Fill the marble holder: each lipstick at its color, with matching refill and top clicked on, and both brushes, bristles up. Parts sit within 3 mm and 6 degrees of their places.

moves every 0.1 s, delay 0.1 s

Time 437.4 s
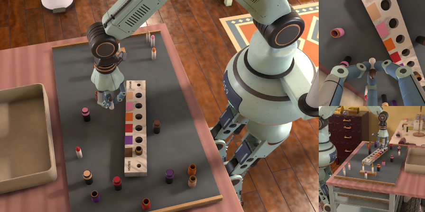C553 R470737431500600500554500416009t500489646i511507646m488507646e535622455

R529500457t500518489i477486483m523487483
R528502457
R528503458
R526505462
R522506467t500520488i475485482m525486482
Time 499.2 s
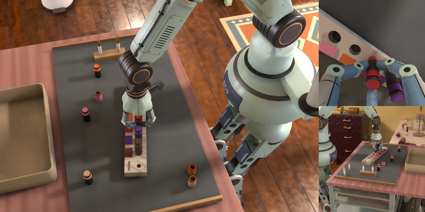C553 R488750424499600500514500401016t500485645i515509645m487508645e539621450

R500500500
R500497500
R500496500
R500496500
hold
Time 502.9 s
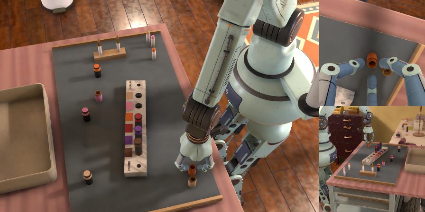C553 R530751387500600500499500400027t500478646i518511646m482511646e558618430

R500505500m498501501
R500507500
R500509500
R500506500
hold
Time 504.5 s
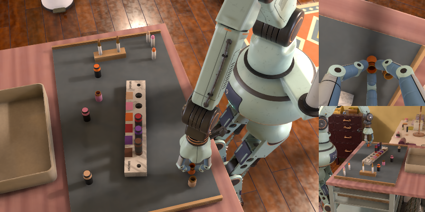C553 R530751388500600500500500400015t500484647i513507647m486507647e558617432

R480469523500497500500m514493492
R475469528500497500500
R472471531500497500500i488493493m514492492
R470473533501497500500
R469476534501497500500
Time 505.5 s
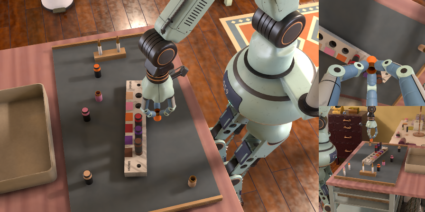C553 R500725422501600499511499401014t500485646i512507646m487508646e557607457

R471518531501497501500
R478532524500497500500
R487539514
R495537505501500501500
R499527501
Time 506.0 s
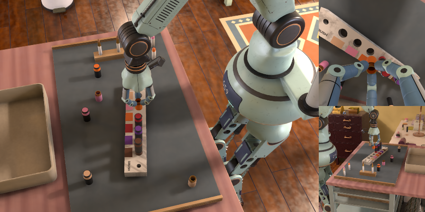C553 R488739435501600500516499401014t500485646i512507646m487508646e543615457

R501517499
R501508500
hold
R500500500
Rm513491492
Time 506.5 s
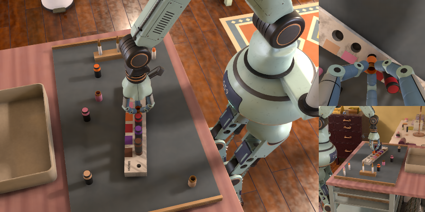C553 R488746435500600500515500401014t500485646i512507646m487508646e541617456

hold
R500503500
R500505500
R501506500
R501505500
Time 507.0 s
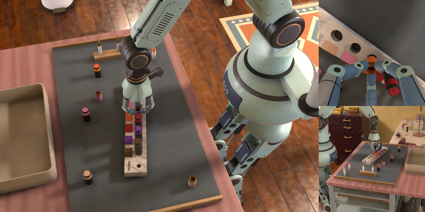C553 R488748435500600500515500401014t500485646i512507646m486507646e540618455

R500506500
R500507500
R500508500
R500508500
R500506500
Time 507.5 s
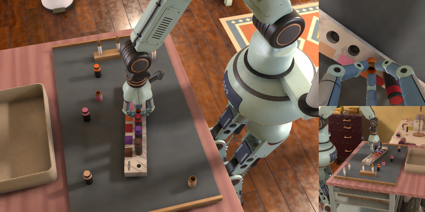C553 R488752435500600500515500401014t500485646i512507646m486507646e538620455

Ri489492493
R500501500
hold
hold
Rt500508496i491495495m510494494
R500500500500499500500t500503499i497498499m504498499
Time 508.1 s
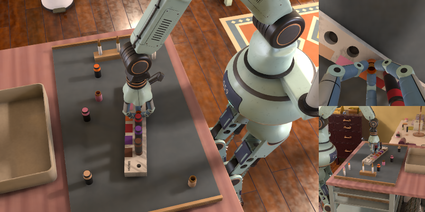C553 R488752435500600500515500401014t500485646i513507646m487507646e537620454

Rt500499500i501500500m499501500
R500499500t500497500i503501500m497501500
R500495500t500495500i504502500m496502500
R500489503t500493500i506504500m495503500
R502483515t500496500
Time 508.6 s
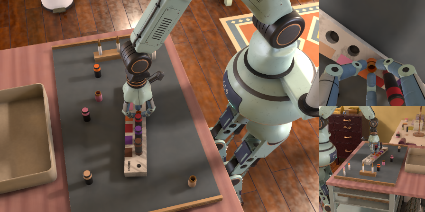C553 R488750436500600500516500401024t500479646i517509647m483509646e539619455

R505480528500499500500
R506482540499497500500i501501500
R508487547500497500500m500501500
R508491550500497500500
R508492552500497500500
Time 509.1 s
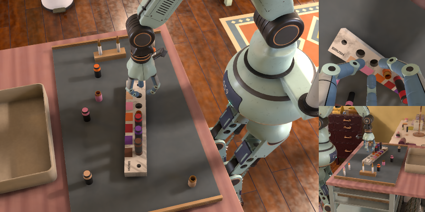C553 R491742455500600500520500402030t500477646i520511647m480511647e545612464

R508495552501497500500
R508497551501497500500
R508498551501497500500
R508499552501497499500
R508502552501497499500
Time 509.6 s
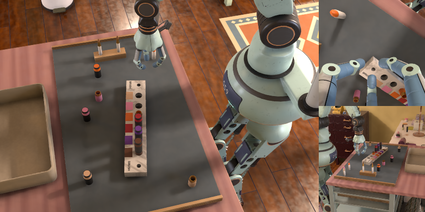C553 R496740483500600499526499403030t500477646i520511647m480511647e550609476

R508504551501498500500
R507506546
R506507538501499500500
R504508526
R502509514
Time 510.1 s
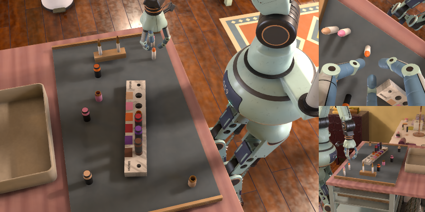C553 R500743508500600500529500404030t500477646i520511647m480511647e549610488

R500506506
hold
hold
hold
R500502500t500502500i497498499m503498499
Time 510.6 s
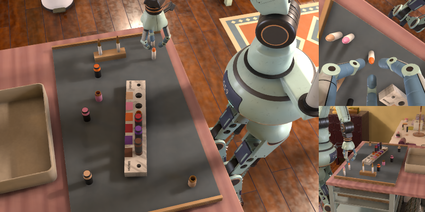C553 R500744510500600500529500404030t500477646i520511647m480511647e547611489

R500506501t500505498i492496497m507496497
R500511501t500502500i497498499m503498499
R499515501t500505498i493496497m507496497
R500519500t500499501i503502502m497502502
R500521500
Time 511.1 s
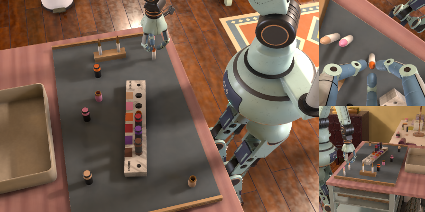C553 R500751510500600500529500404017t500482645i513508644m486508644e543614491

R500513500
R500504500m498501501
hold
hold
R500500500500501500500t500504500i495497500m504497500
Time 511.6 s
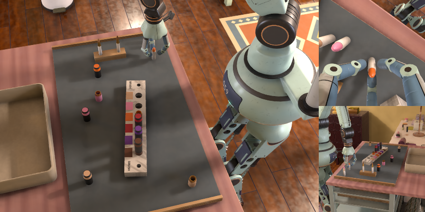C553 R500754510500600500529500404025t500480646i518510647m482510647e540616492

hold
R500500500500501500500t500504501m505497500
Rt500504501i495497500m505497500
Rt500505500i495497500m505497500
R500499500t500506500i495497500m505497500
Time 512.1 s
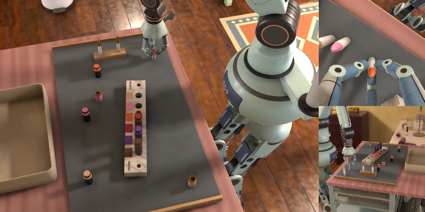C553 R500754510500600500527500404013t500485647i512507648m487507647e540616492

R500494500500499500500t500506497i492496496m508496496
R500488497t500516490i479488485m521488485
R498480487500501500500t500525483i469482473m531482473
R496475476500502500500t500527481i467481469m533481470
R494475463500502500500t500527482i467481470m533482471
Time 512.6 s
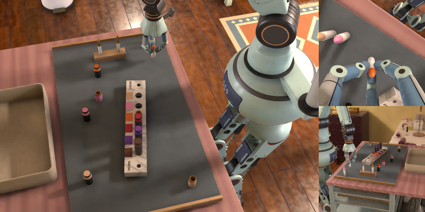C553 R499746505500600500527500404008t500488646i510506647m489505646e546612487

R493479454500503500500t500526483i468481471
R492485450499503500500
R492488448499503499500
R492491448499503499500
R491493447499503500500
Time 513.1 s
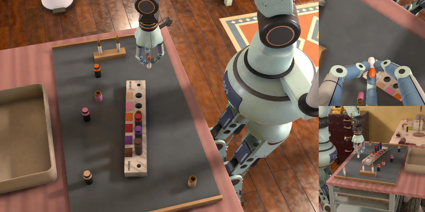C553 R495738478500600501521501402008t500488646i510506646m489505646e551608475

R491496448499503500500
R491497448499503500500
R492499448499503500500
R492502447500502500500
R492505452
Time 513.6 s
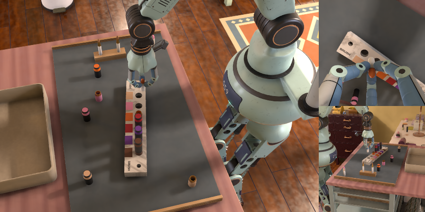C553 R490737449500600501516501401008t500488646i510506646m489505646e548611463

R493507459499501500500
R495508473
R498508486
R499505495
hold
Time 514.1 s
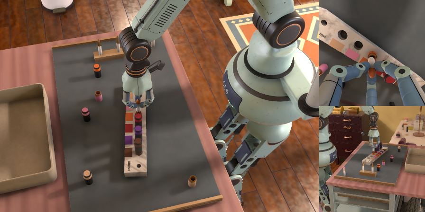C553 R488740436500600500515500401008t500488646i510506646m489505646e544614457

R500500500
hold
hold
R500502500
R500504499
R500505499
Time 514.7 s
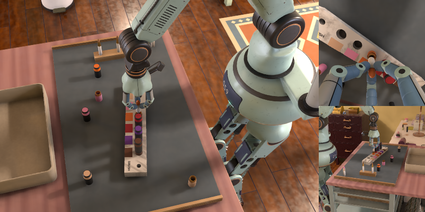C553 R488741435500600500515500401008t500488646i510506646m489505646e544615457

R500505500m533483472
R501507500
R500508500
R500510500
R500512500
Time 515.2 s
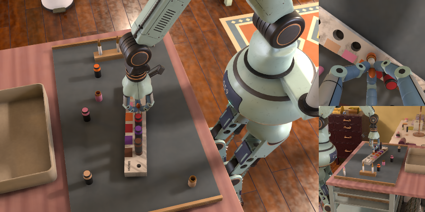C553 R488745435500600500515500401008t500488646i510506646m489506646e541617456

R500517500
R500520500
R501517500
R501514500
R501507500i468481473m531482473
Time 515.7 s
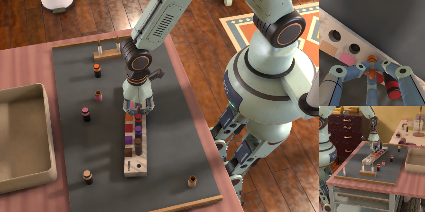C553 R488749435499600500515500401008t500489645i510506645m490506645e539618455

R500499500
R500497500
R500495500
hold
hold
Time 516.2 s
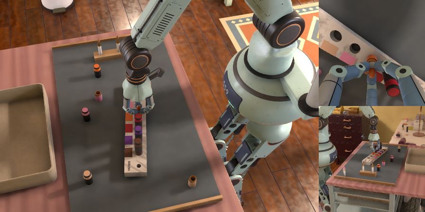C553 R488747435500600500515500401008t500488645i511506646m490506645e540617456

hold
R500502500500499500500t500520488i474485481m525486481
R500503500t500507497i490494495m509495495
R500503500t500499500i501500500m499500500
Rt500497500i503501500m498501500
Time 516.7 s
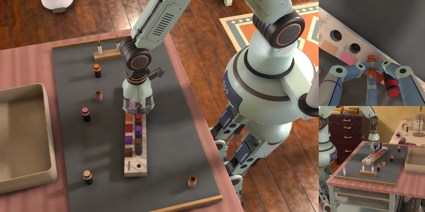C553 R488748435500600500516500401010t500487646i511507646m489506646e540618456

Rt500495500i504502500m496502500
R500499500t500488500i510506500m490506500
R501494500
R500487500t500493500i507504500
R500477500i503501500m497502500
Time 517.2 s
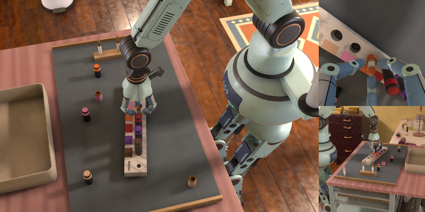C553 R488746435500600500516500401032t500475646i520512646m479511646e541617456

R497468503500499500500
R487472517
R476481531500498500500
R470492539
R468499541500498500500
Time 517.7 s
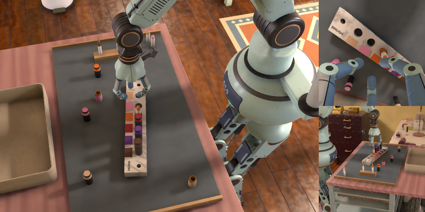C553 R479733447500600500518500402035t500474646i522512646m478513646e544613463

R469504541500498500500
R469507540500498500500
R469509541501498500500
R469511541501498501500
R470513540
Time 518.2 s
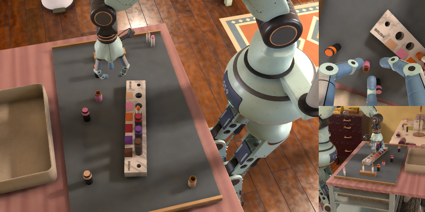C553 R462737470501600500522500403035t500474646i522512646m478513646e532622472

R471515538500499501500
R473516535
R478516529
R486514518
R493511509
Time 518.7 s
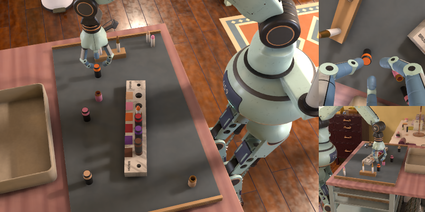C553 R450745487500600499523499403035t500474646i522512646m478513646e521633480

R497506503
hold
R500500500
hold
hold
R500502500
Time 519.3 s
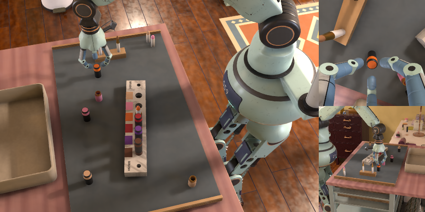C553 R449747487500600500523500403035t500474646i522512646m478513646e521634480

R499506499
R499512499
R500518500
R500524500
R500525500
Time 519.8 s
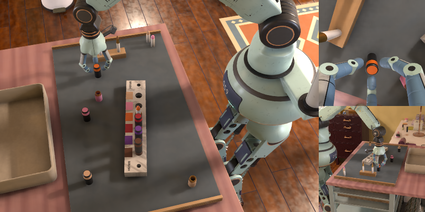C553 R449755487500600500523500403035t500474646i522512646m478513646e517638481

R500516500
hold
hold
hold
Rt500504500i496498500m503498500
hold
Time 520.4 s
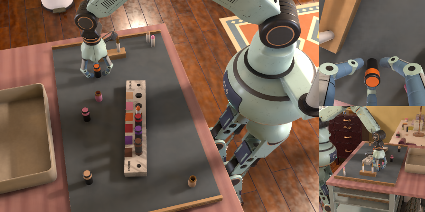C553 R449759487500600500523500403035t500475646i522512646m478513646e516640481

Ri496498500m504498500
R500501500500501500500t500504500i496498500m504498500
Rt500504500i496498500
R500499500i496498500m504498500
R501493499500499500500t500504500i496498500m504498500
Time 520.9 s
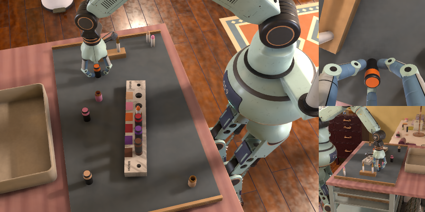C553 R449759487500600500522500403023t500480646i517509647m482510646e516640481

R502487497t500499500i499499499m501500500
R509480489t500510495i486492492m513493493
R517474479500501499500t500520489i474485482m525486483
R524473470500502500500t500527484i467482474m532482474
R528475463500503500500i468482475
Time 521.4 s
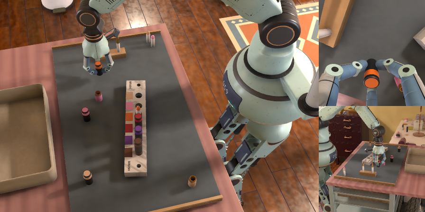C553 R454749481500600500522500402017t500483645i514508646m485508646e524630476

R531478460m531482476
R531481459500502499500t500524485
R532484459500502499500m531483476
R532485458500502499500
R532487458500502499500
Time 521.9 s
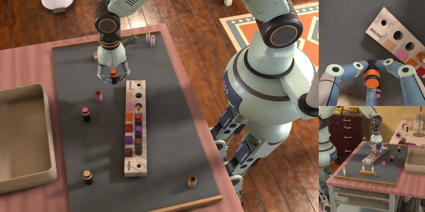C553 R469739461499600500518500402017t500484645i514508646m485508645e535619468

R532490458500502499500
R530494461
R526497466
R518502477
R510505487
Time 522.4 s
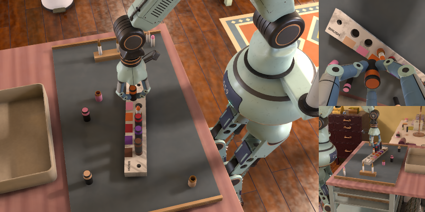C553 R486734438500600501516501401017t500484645i514508646m485508645e547612459

R504505495
R500502499499500500500
hold
hold
R500504500
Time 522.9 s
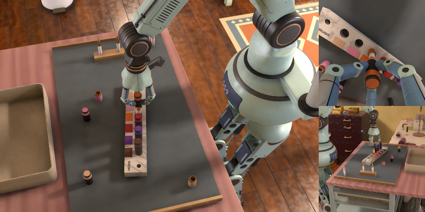C553 R488736436500600500516500401017t500484645i514508646m485508645e547612458

R500509499
R500515499
R500518500
R500518501
R500516500
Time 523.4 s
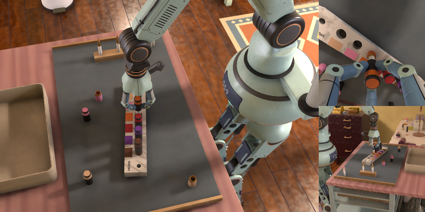C553 R488743435500600500516500401017t500484645i514508646m485508645e542616457

R500514500
R500510500
R500505500
hold
hold
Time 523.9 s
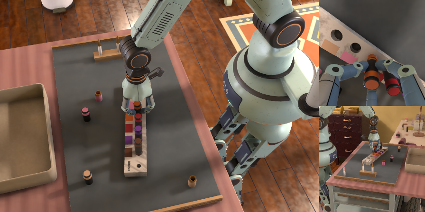C553 R488747435500600500516500401017t500485645i514508645m485508645e540618456

R501499500
R501496500
R501497500
hold
R500503500
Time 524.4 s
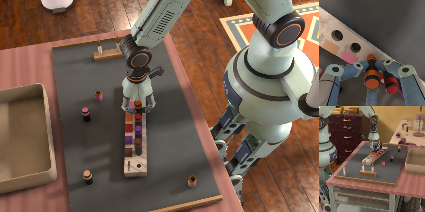C553 R488746435500600500516500401017t500484645i514508645m485508645e541617456

R500507500
hold
Rt500523486i468483475m532483475
hold
hold
R500508500
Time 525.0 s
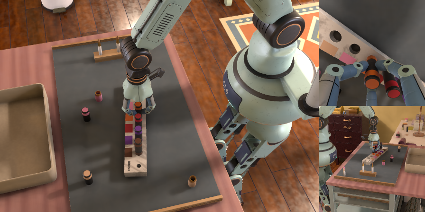C553 R488748435500600500516500401017t500484645i514508645m485508645e540618456

R500515500
R500512500
Rt500524486i469482476m531483477
R500504500
R500499500
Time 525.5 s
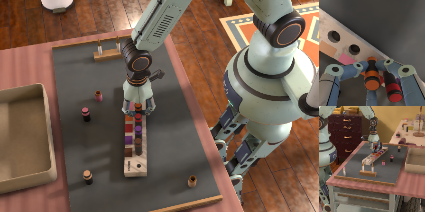C553 R488750435499600500516500401016t500485645i514508645m485508645e539618455

R500497500
R500496500
R500496500
hold
hold
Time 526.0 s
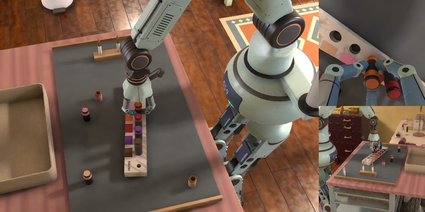C553 R488748435500600500516500401017t500484645i514508645m485508645e540618456

hold
R500502500t500513494i483490490m517490490
R500504500t500499500i499500500m501500500
R500503500500499500500t500498500i502501500m498501500
Rt500496500i503502500m497502500
Ri503502500m497502500
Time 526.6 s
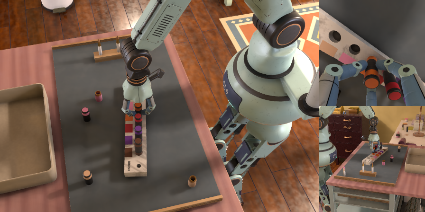C553 R488749435500600500517500401021t500481646i516509646m483509646e539618455

R500500500i502501500
R500494500500501500500t500498500i503502500
R500486500t500497500i503502500m499501500
R500474500t500497501m499502501
R498466502i502501501m499502501
